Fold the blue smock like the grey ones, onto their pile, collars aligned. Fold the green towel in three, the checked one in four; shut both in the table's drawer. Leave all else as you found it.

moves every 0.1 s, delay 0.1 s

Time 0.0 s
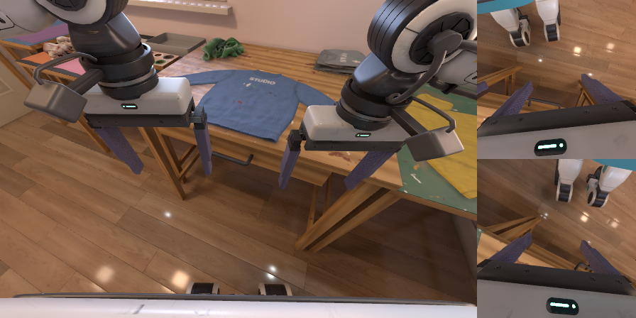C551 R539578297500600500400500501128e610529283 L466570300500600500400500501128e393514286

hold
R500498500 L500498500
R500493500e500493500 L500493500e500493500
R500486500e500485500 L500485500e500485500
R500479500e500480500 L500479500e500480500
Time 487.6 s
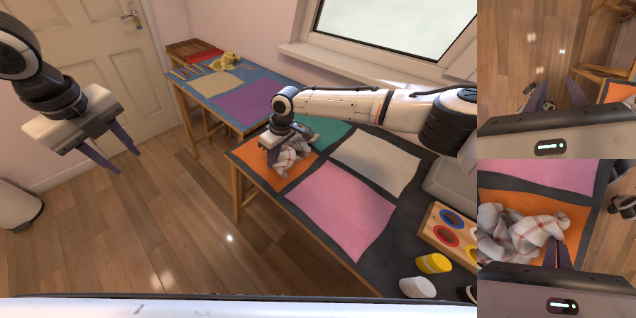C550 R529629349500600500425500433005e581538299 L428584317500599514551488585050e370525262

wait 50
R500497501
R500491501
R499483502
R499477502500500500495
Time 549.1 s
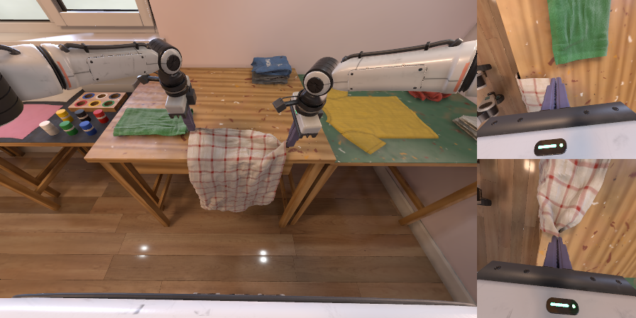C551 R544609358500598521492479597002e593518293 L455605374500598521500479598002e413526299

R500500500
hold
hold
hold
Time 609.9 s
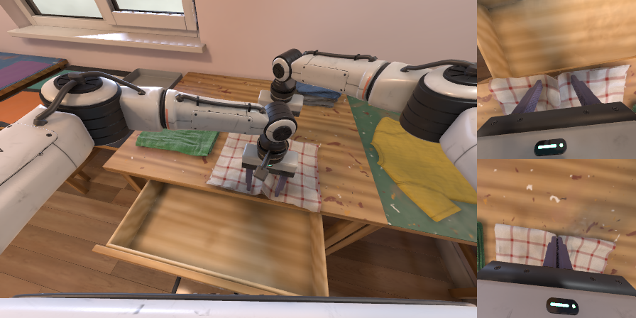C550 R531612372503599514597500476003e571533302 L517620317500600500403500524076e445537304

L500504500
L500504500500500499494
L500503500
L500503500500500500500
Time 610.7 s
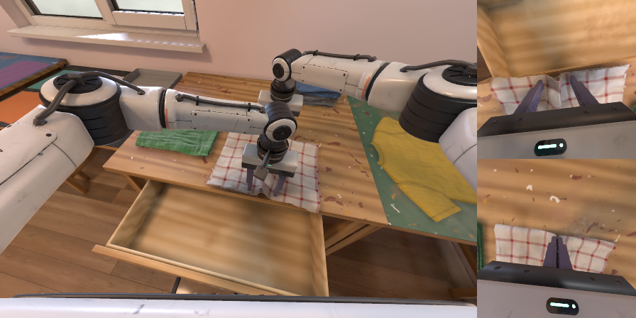C550 R531612372503599514597500476003e571533302 L517620317500600500403500524070e445537304

hold
hold
hold
L500503500500500500494
hold
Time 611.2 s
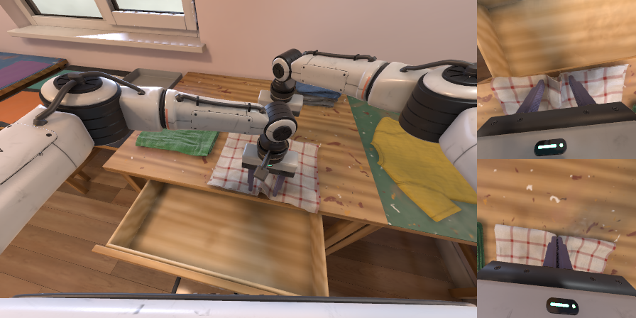C550 R531612372503599514597500476003e571533302 L517620317500600500403500524064e445537304

L499504500
hold
L499504500500500500494
hold
hold
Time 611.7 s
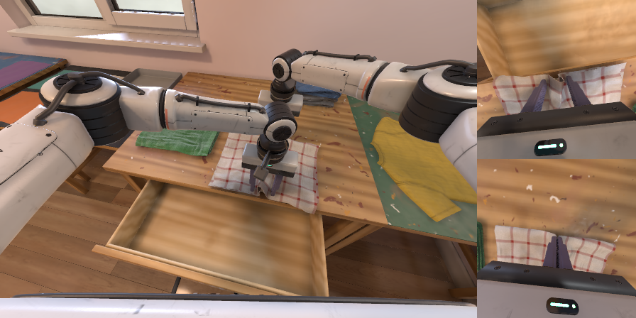C550 R531612372503599514597500476003e571533302 L517620317500600500403500524052e445537304

hold
L500504499500500500494
hold
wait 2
L500504499499500500494
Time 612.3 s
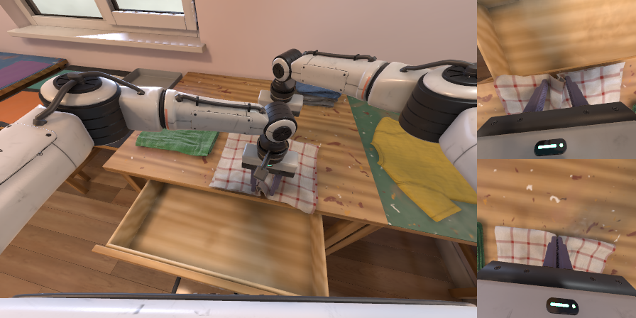C550 R531612372503599514597500476003e571533302 L517620317500600501403500524047e445537304

hold
hold
hold
L499503499500500500493
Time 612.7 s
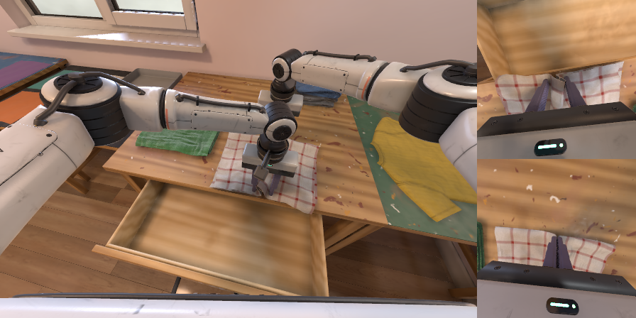C550 R531612372503599514597500476003e571533302 L517620317500600500403500524041e445537304

L499504499
hold
hold
L500504500500500500494
hold
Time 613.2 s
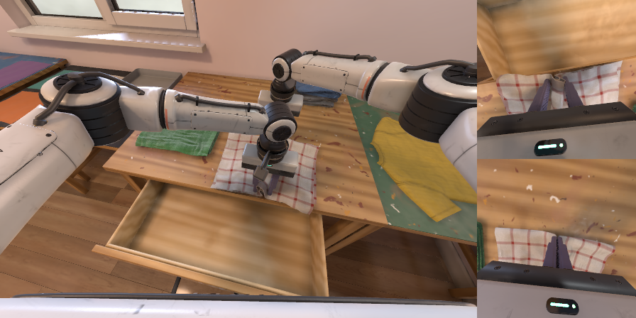C550 R531612372503599514597500476003e571533302 L517620317500600500403500524028e445537304

hold
hold
L499504499500500500495
hold
hold
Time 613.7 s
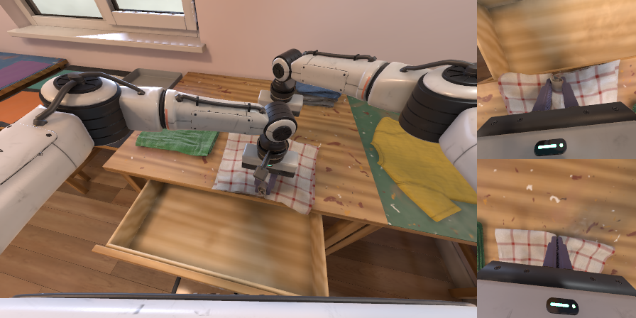C550 R531612372503599514597500476003e570533302 L517620317500600501403500524023e445537304

hold
L500504499499500500493
hold
hold
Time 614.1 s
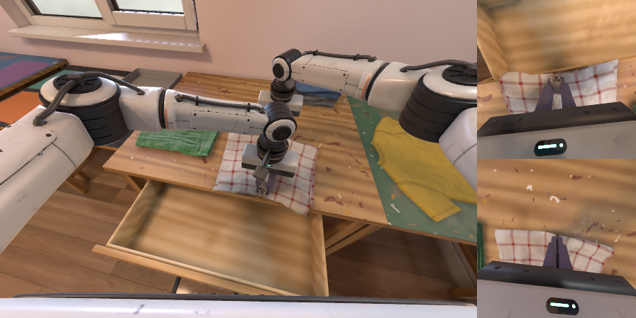C550 R531612372503599514597500476003e571533302 L517620317500600500403500524017e445537304

L500504500500500500500
L500504500500500500494
hold
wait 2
L499504499500500500496
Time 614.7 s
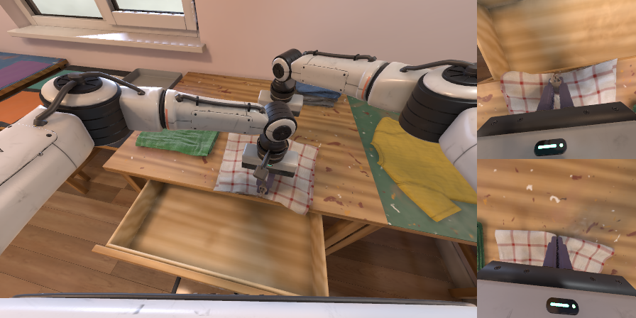C550 R531612372503599514597500476003e571533302 L517620317500600500403500524012e445537304

hold
hold
hold
L499503499500500500495
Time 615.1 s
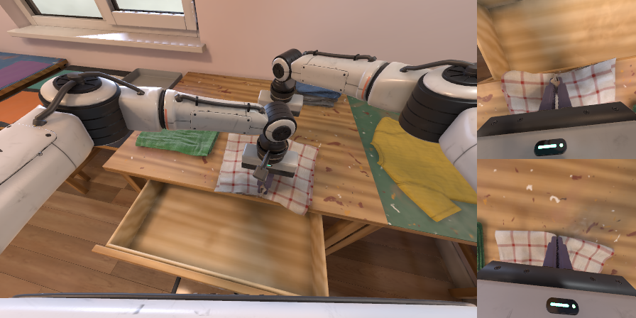C550 R531612372503599514597500476003e571533302 L517620317500600500403500524007e445537304

L499504499
hold
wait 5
R500498500 L499501499
R500496500501500500500 L499498499
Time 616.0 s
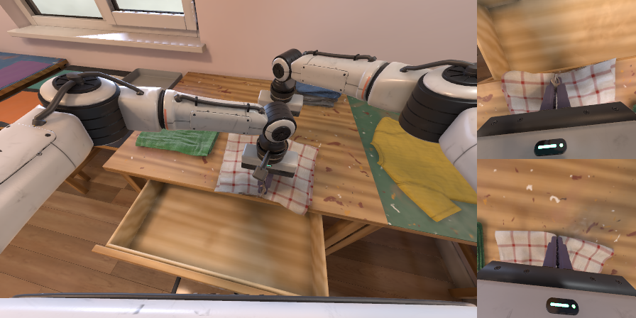C550 R531612372503599514597500476003e570533302 L517620317501600501403500524004e445537304

R500493500 L500493499
R500490500502500500500 L500488499
R500487500502499500500 L500484500501500500500
R500484500503499499500 L500481500502500500500
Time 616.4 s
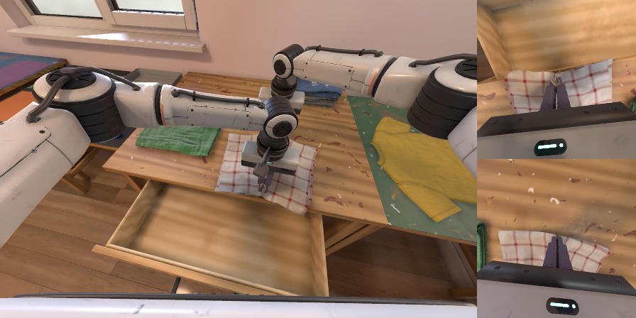C551 R531608372503599516597501476003e572531301 L517616316500600501403500524004e444535304

R501481500503500499500e505485498 L501478500503500500500
R501478500503500499500 L500476500503500500500
R500476499502500500500 L500476500503500499500
R499476499502500500500 L500476500503500499500
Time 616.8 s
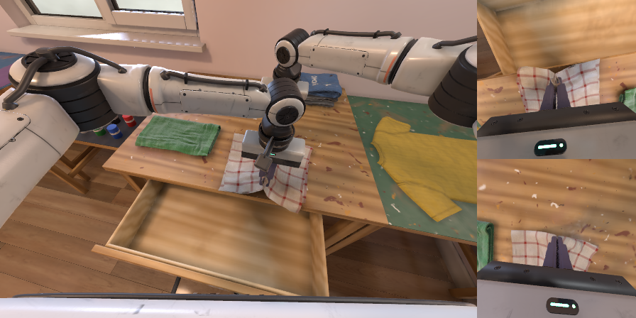C550 R531599372504598520597501476003e575525300 L517606316501600505403500524004e443530304

R500476500503500499500 L500476499504499500500
R500476499503500499500 L501476499504500499500e498482498
R500476498503500499500 L500476499503500499500
R499476498 L499477498503500499500
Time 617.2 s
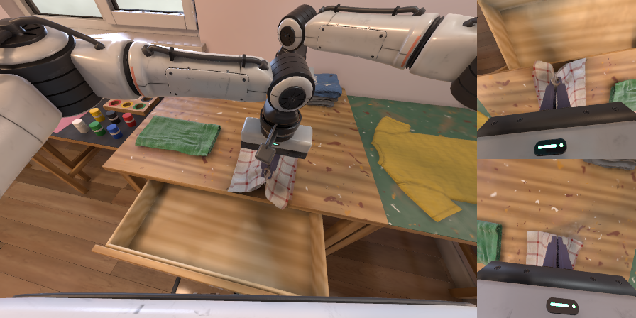C550 R531588372505597525597501476003e577520299 L517595316502599511403500524004e441523303

R499476498502500500500 L499477497503500500500
R499476497502500500500e503485495 L499476497503500500500
R500478497502501499500 L500478496503500499500
R499481497 L499480497503500499500
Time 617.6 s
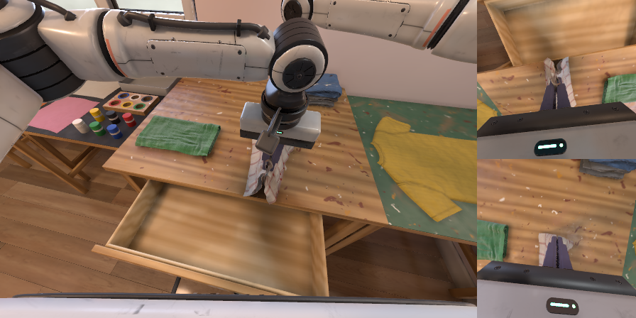C551 R531578370506596528597501476003e578514297 L517585315503599516403499524004e440517302

R499484498501500500500 L499484498502500500500
R500486498502500500500 L500486498502500500500
R501490499 L500490498
R500493499 L500493499501500500500
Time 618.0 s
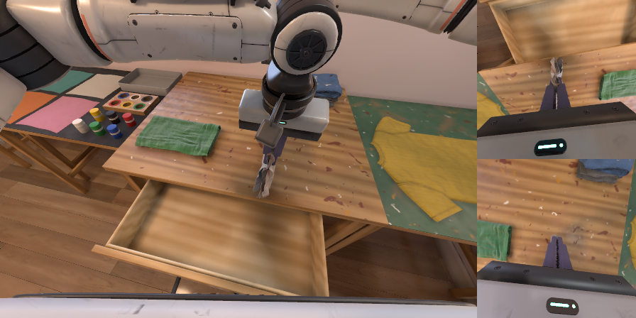C551 R530571369506595530597501476003e579510296 L517578314504598519403499524004e439513301

L500496500
R500499500
hold
hold
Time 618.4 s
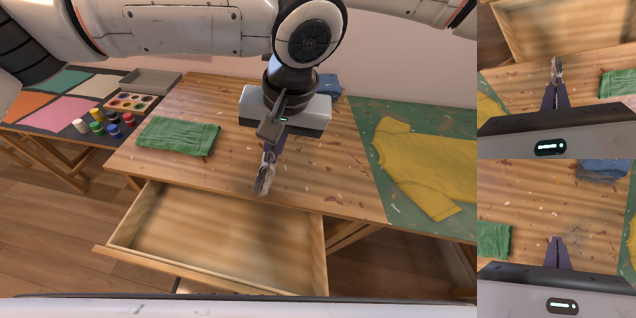C551 R531570369506595530597501476003e579509296 L517576314504598520403499524004e439512301

hold
hold
hold
hold
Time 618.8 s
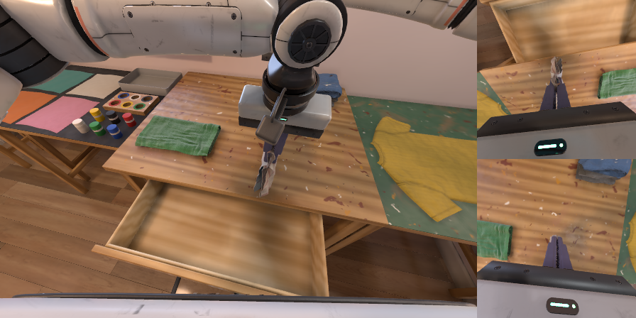C551 R531570369506595530597501476003e579509296 L517576314504598519403499524004e439512301

hold
hold
hold
hold
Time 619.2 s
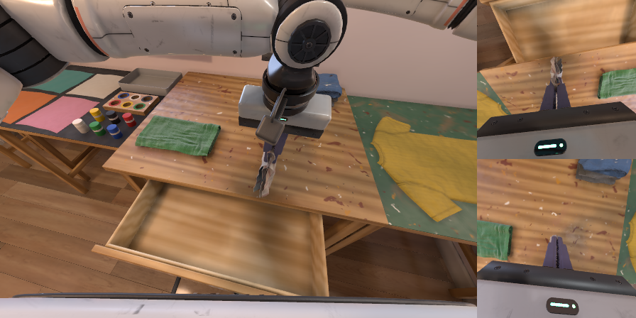C551 R531570369506595530597501476003e579509296 L517576314504598519403499524004e439512301

hold
hold
hold
R502500501501502500500 L499500502501502500500
R505500501501504501500 L498500504501505501500
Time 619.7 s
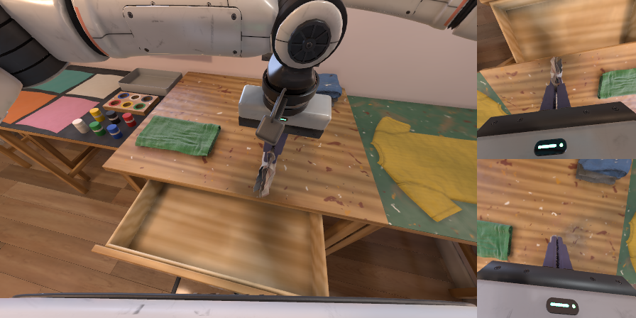C551 R531570369506595530597501476003e579509296 L517576314504598519403499524004e439512301

R509499500501506502500 L496499507501507501500
R512499500500509503500 L495498510501509502500
R515499500500512504500 L494498512502512502500
R517500500500514504500 L493498515503514503500e492498499
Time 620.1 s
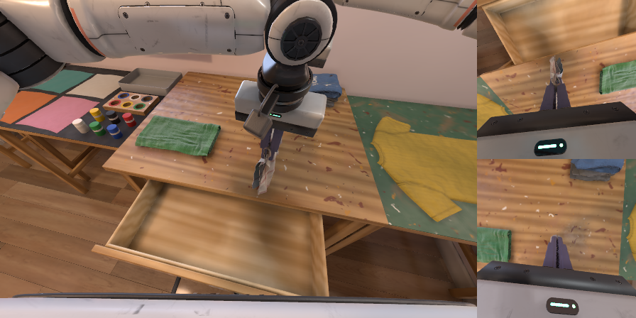C550 R534569369506595530594504467003e582509295 L515576317504598520406497534004e437512301

R519499500501515505500e512497494 L492498516503515503500e492498500
R520499500501515505500 L492498516502516503500e492500500
R520499500501516505500 L492499517502516503500
R519500499500516504500 L492499518503516504500
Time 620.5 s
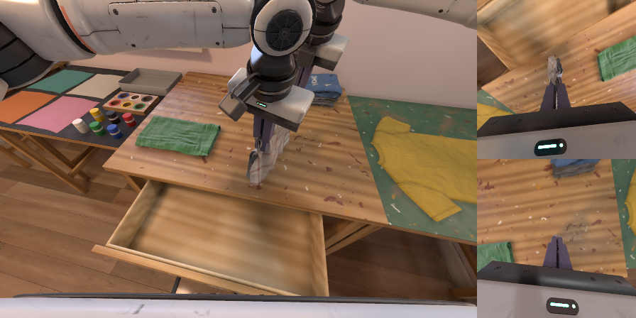C550 R542569369506595530584511447003e587509293 L512575323505597523416492554004e434512301

R518500498500516504500 L494499520503516504500
R518499497501516505500 L497499522503516504500
R517499497502515505500 L499499523503516504500
R516500497502515504500 L499499524504516504500
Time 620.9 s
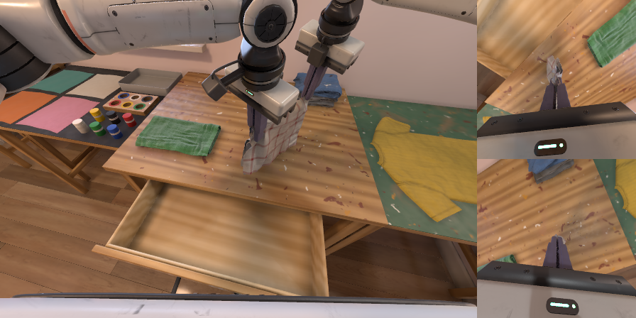C551 R550569369506595529568517429003e593509290 L510575332505597525432485572004e432514301

R516500497501516504500 L499499524504516504500
R516500497501516505500 L499500524503516504500
R516500496501516505500 L500500525503516504500
R515500496502516505500e511498492 L500500525504516504500
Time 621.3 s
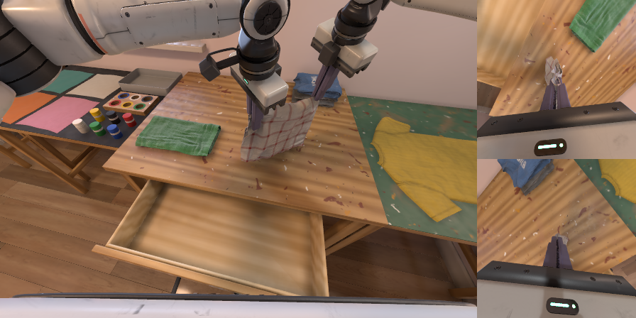C551 R557569367507595530548523416003e598510287 L509575343506596528452478585004e434515301

R513500496502515505500e510496491 L501499524504516504500
R512501495502515505500e510499492 L502500524504516504500
R510501495502516505500 L503501526504516505500
R508502495503516505500 L505501527504516505500e513501500
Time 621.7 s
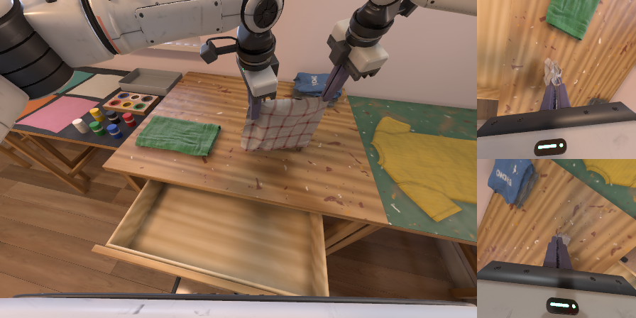C550 R563569365506595531525529408003e603509284 L509575353507595531475472593004e436516302

R506501494503515505500 L506501526504516505500e516501500
R506501494503515505500 L506501526504515505500e515503499
R506502494503515505500 L506501526504515505500
R505503493503515504500 L505502525504515505500
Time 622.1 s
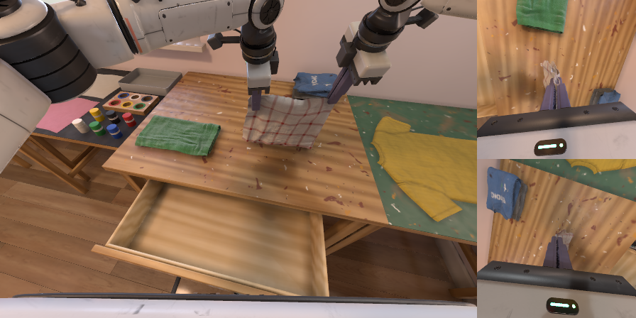C550 R567570363507594535498535406003e609510279 L512576367507594534502466594004e446518302

R504506490503513504500 L504505517504513504500
R502509487502510503500 L502509507503510503500
R499513483501506502500 L499514496502507502500
R497517480500503502500 L497516488501504501500
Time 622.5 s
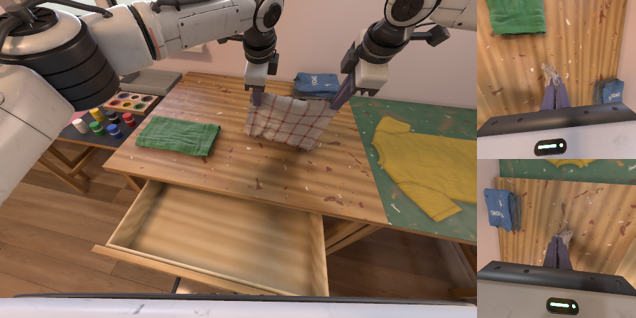C550 R568573358508593537480538410003e613512276 L513579372508593537521462590004e447521302

R496517478500502501500 L496517483500502501500
R496516477 L496516480
R495515476500501500500 L496515478499502500500
R495515476499502501500e507502492 L496514478e484500500
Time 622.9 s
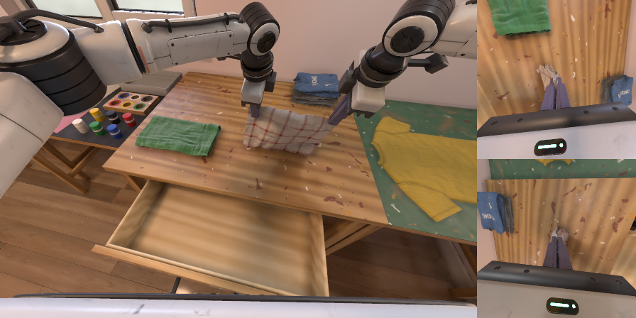C551 R567579350508592537477538411003e616514273 L512585366508592537524462589004e441523303

R495515477e507501492 L496515478500501501500
R495516478500501500500 L496516479
R496518479501501500500 L496518480501501500500
R496519479 L496519482
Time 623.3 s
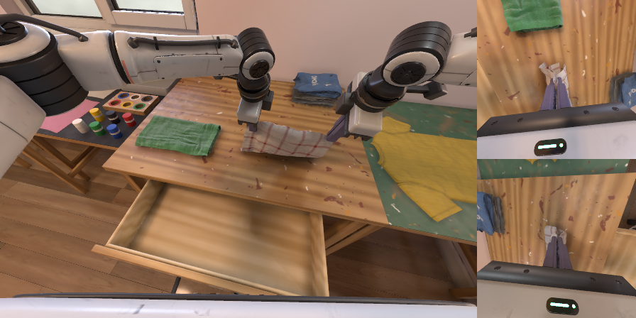C550 R565586339508592537475538411003e619515270 L510592356508592537525462589004e435523303

R496519479501500500500 L496519482501501500500
R496519480502501500500 L496519481
R496519480 L496518480501501500500
R496519479501500500500 L496518481
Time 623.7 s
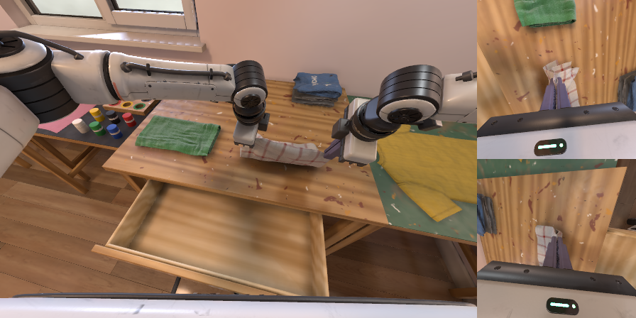C550 R563595329509591540474541412003e622520268 L508601347509592539526460588004e430527303

R496518479502500500500 L496519481502500500500
R496518479 L496518480502500500500
R496518480502500500500 L496517480502500500500e497504500
R496517482 L496517482
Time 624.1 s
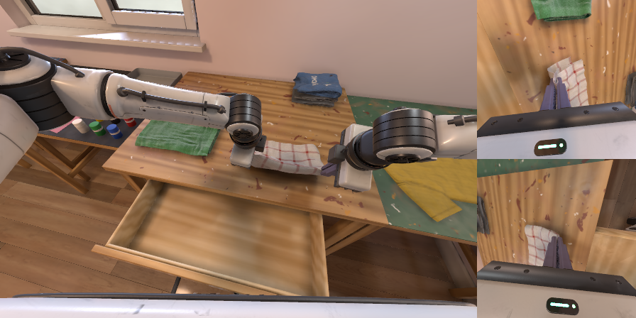C550 R561603321509590542474543413003e623523267 L507608339510590542526457587004e428529303

R497515484501500500500 L497515484501501500500
R497512486501500499500 L497512487501501500500
R498509490e496502505 L497509490501500500500
R498506493501501500500 L498506493501500500500
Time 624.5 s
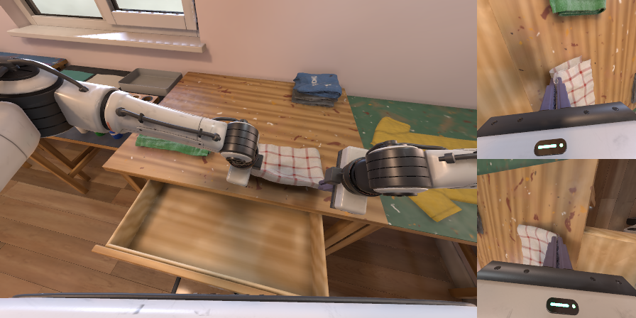C551 R560609314509589544475545414003e623527268 L505615332510590543526456586004e427532303

R499503497 L499503496
L500501499
L500501500500500500500
R500500500
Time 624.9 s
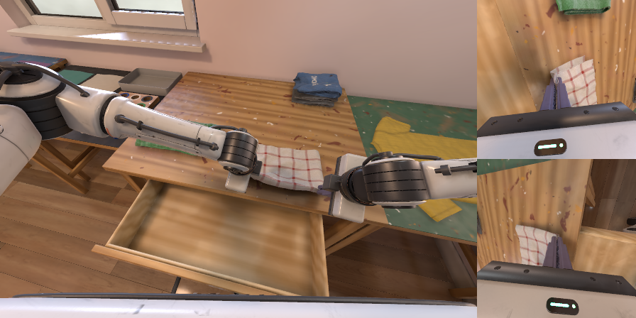C550 R559611312510589545474546415003e622527269 L505616330510589544526455585004e427533303

hold
hold
B491500503
B476500508
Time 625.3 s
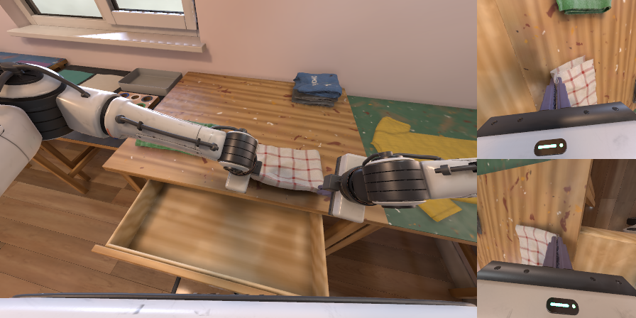C551 R559611312510589545474545415003e623527269 L505616330510589544526455585004e427533303

L500498498501500500500 B461500513
B451499516
R500499499 B449499517
B454499515
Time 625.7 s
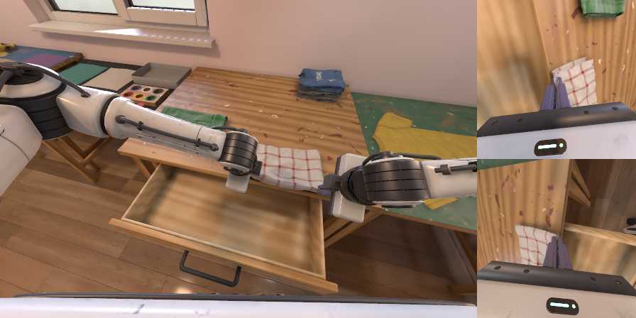C551 R559611312510589545474546415003e623527271 L505616330510589545526454585004e427533306

B466500511
B482500506
hold
hold
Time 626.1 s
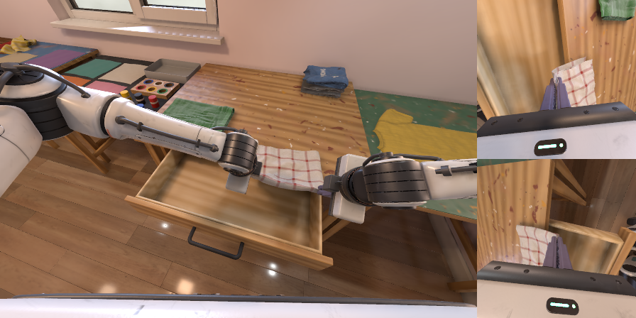C550 R559611312510589545474546415003e623527269 L505616331510589545526454585004e427533304

hold
L500499500
hold
hold
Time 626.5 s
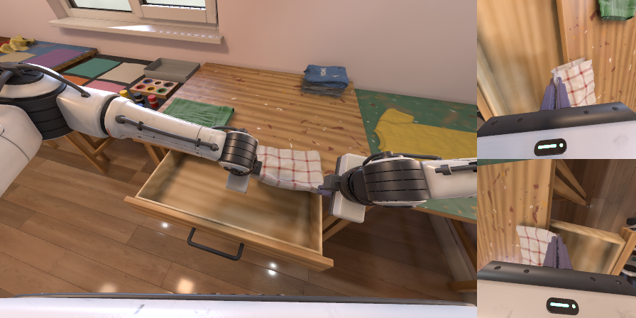C551 R559611312510589545474546415003e623527269 L505616330510589544526454585004e427533303

hold
R499503499 L500503499
R499506499499500500500 L499506499
R499509499498500500500 L499510499499500500500
R498512498497500500500 L498512498498500499500
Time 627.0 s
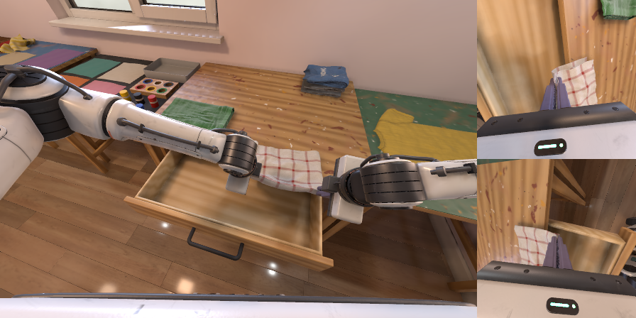C551 R559613312510589544474545414003e622527269 L505618330510589544526455585004e427534303

R497516497497501499500 L498515497498501499500
R497518496497501499500 L497518497498501499500
R497519496496500500500 L497520498
R498519497496500501500 L498520497499500499500
